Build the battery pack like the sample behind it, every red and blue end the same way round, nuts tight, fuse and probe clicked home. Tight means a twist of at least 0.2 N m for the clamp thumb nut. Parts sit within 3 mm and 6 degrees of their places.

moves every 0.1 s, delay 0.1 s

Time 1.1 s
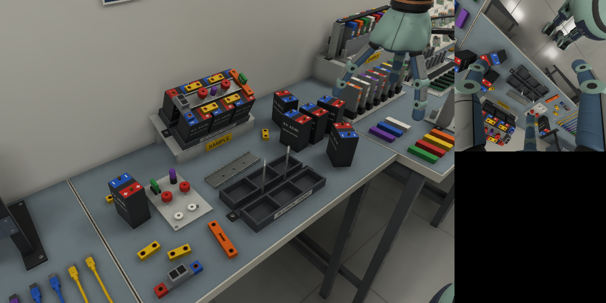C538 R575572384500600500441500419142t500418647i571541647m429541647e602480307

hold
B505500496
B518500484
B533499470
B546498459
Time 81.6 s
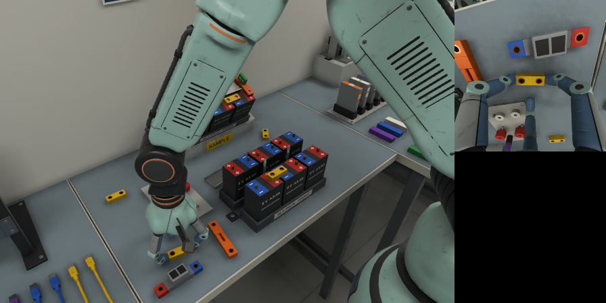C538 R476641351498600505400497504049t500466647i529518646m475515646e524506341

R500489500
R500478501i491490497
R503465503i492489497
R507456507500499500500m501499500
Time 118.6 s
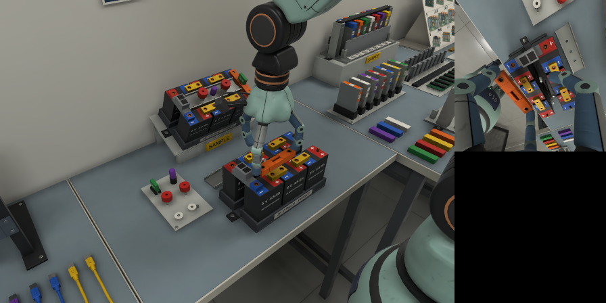C538 R523602381499600500540501592096t500437646i537521646m447532646e571482336

R526504526502536498500
R526504527502536498500
R525503527503536498500
R525503526503536498500
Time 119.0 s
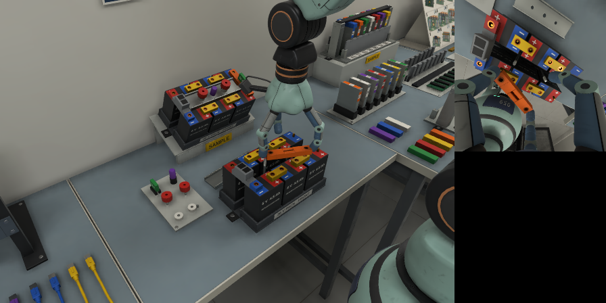C538 R535604392502600502581497558096t500437646i537521646m446532646e572482339

R525503526504536499500
R525504526504536499500
R525504526504536499500
R524503525504534500500
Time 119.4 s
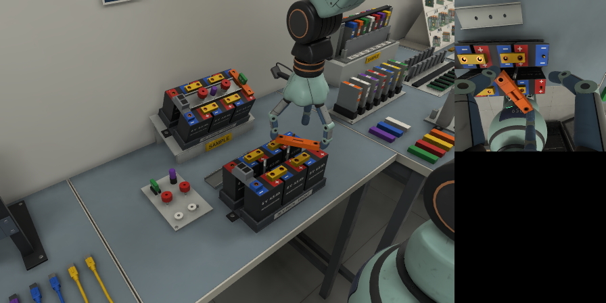C538 R546606403505600504600494507096t500437646i537521646m446532646e571483343

R521503521504530500500
R516504517503523500500
R510508510502514499500
R505512505501507499500
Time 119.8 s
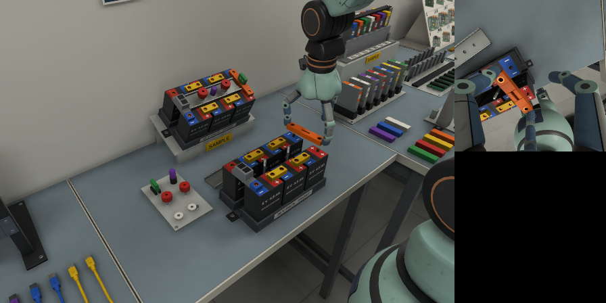C538 R555607411507600506594495467096t500437646i537521646m446532646e572484348

R501509502
hold
hold
hold
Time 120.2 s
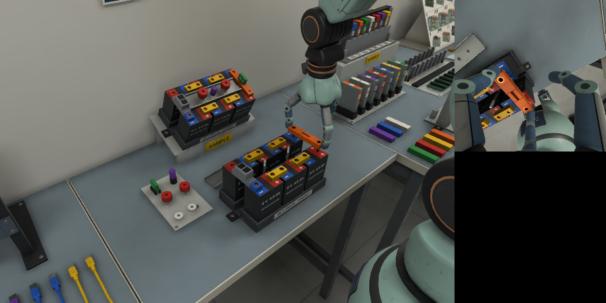C538 R555610412508599506593494464096t500437646i537521646m446532646e571485351

R501500500
R502501500
R502503500
R501504500
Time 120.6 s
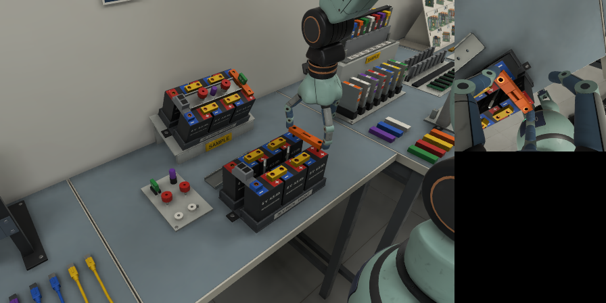C538 R556611411508599506593494464096t500437646i537521646m446532646e571485351

R500504500
R500504500
R500505500
R500505500
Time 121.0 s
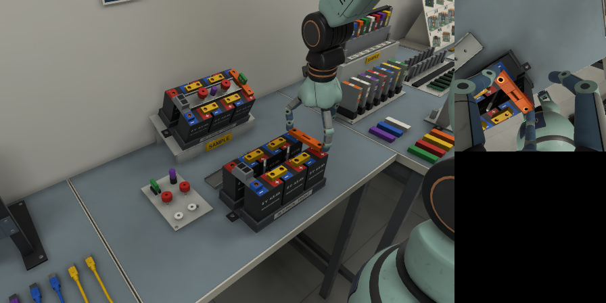C538 R556613411508599506593495464096t500437646i537521646m447531646e570486352

R500505500
R500505500
R500504500
hold
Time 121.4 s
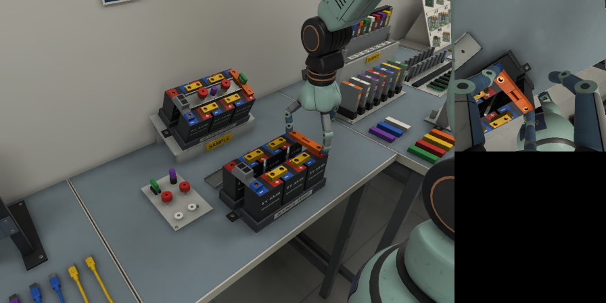C538 R556615412508599506593495464096t500437646i537521646m447531646e570487354

hold
R500500500
hold
hold
hold
R500500500
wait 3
Rt501509501m509491501
Rt500502500m502497500
Rt500499500i501501500m499501500
Rt500497500i503502500m497501500
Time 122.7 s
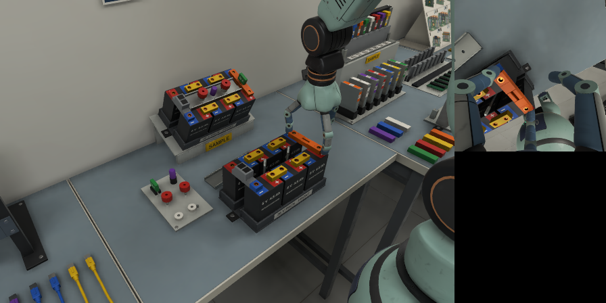C538 R556615412508599506593495464097t500436646i537521646m446532646e570487354

Rt500495500i506504500m495502500
Rt500488499i522512500m487506500
Rt500493500m491504500
Rt500500501m498501500
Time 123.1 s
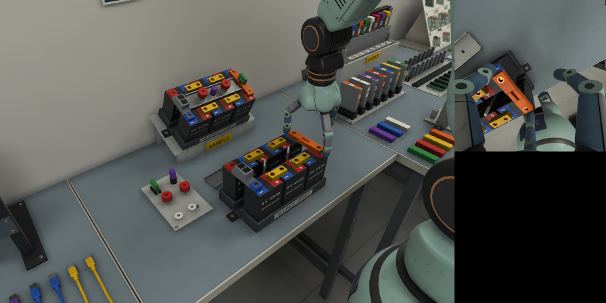C538 R556615412508599506593494464120t500427646i550529647m437537646e570487354

Rt500504501m505497501
Rt500504500m505497500
R500497500t500513500i493497500m506496500
R500488500t500513500i489494500m510494500
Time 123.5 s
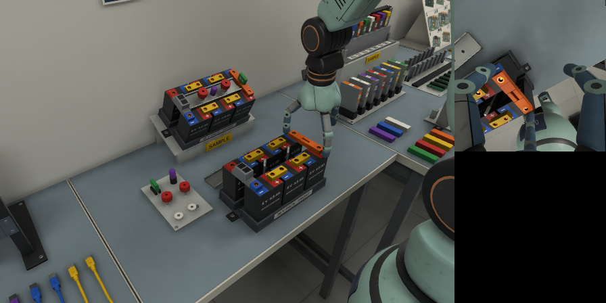C538 R556615412508599506593494464122t500431647i559534646m440535647e570487354

R498477500499497500500t500509500i489494500m511494500
R494465499497488501500t500493500i489494500m511494500
R488462498496479502500i489494500m511494500
R483473499494470503500i489494500m511494500
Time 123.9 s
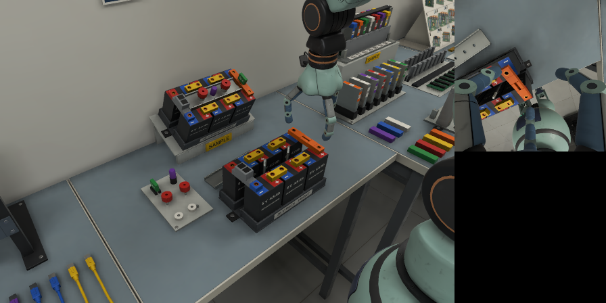C538 R554603412506600505597495475099t500436647i546527646m452528646e572484348

R480487499493464503500i490494500m510494500
R479495500493463504500i491495500m510494500
R478496499494462505500i496497500m504497500
R479496499495462506500i497498500m504497500
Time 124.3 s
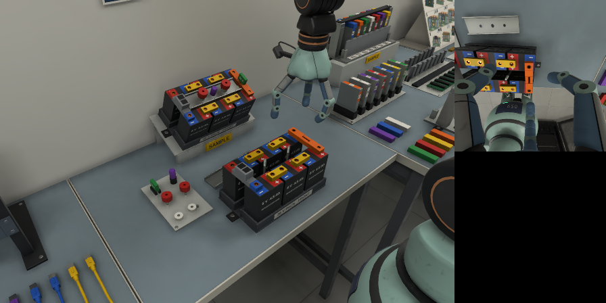C538 R545597411500600497596500527085t500431647i534520647m464521647e572484347

R479496499495462507500t500511500i498499500
R479496499495462508500t500515500i493496498m507496498
R479497499496463509500t500518500i499500500m502499500
R479496499497463510500t500515499
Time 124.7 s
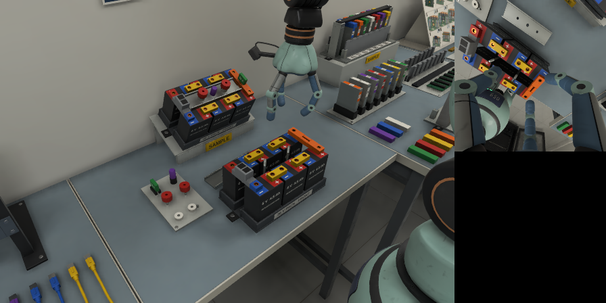C538 R536595411494599489566513574070t500443647i530517646m469518646e569486350

R479496500498463510500t500512500
R479496499499463511500t500512500
R479496499499463512500t500501500i497498499m503498499
R479496499500464513500t500503499i493495498m508496498
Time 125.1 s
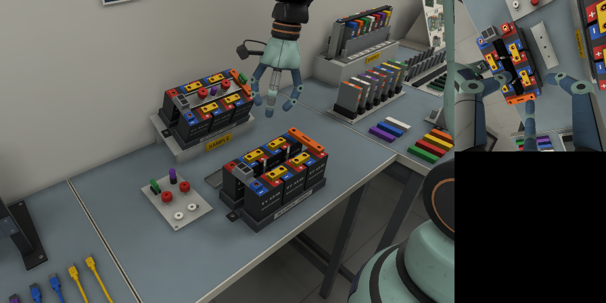C538 R526594411486597481515521597061t500459647i532519646m468518647e567487354

R479497499500464513500t500502500i499499500m501499500
R480497499501464514500t500507499i497498499m503498499
R479498499502464515500t500504500i505503501m496503501
R479502499502464516500
